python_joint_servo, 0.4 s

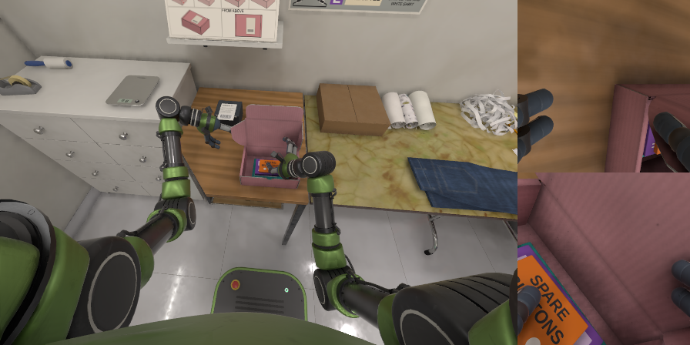R joints -14 5 121 31 -96 34, 586 -26 832, 83 31 -46, 55 -55 63, 103, tips 0 -59 146, 12 60 146, -12 61 146. L joints 14 29 90 74 -106 108, 628 186 839, 13 -46 -88, 2 -88 47, 79, tips 0 48 146, 12 -47 147, -12 -47 147. Torso joints 437. Base. Camera 101 7 1430, 54 5 -84, 9 -100 0
right.servo_j([-0.236, 0.085, 2.114, 0.539, -1.681, 0.601])
right.gripper.move(0.103)
right.move_thumb(0.000, -0.059, 0.146)
right.move_index(0.012, 0.060, 0.146)
right.move_middle(-0.012, 0.061, 0.146)
left.servo_j([0.248, 0.507, 1.570, 1.288, -1.858, 1.892])
left.gripper.move(0.079)
left.move_thumb(0.000, 0.048, 0.146)
left.move_index(0.012, -0.047, 0.147)
left.move_middle(-0.012, -0.047, 0.147)
torso.move(0.437)
base.move(0.000, 0.000, 0.000)

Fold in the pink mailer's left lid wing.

right.servo_j([-0.250, 0.078, 2.096, 0.505, -1.674, 0.588])
right.gripper.move(0.126)
right.move_thumb(0.000, -0.090, 0.135)
right.move_index(0.012, 0.061, 0.146)
left.servo_j([0.148, 0.306, 1.951, 1.114, -1.707, 1.870])
left.gripper.move(0.081)
left.move_thumb(0.000, 0.050, 0.146)
left.move_index(0.012, -0.048, 0.147)
left.move_middle(-0.012, -0.048, 0.147)
torso.move(0.436)
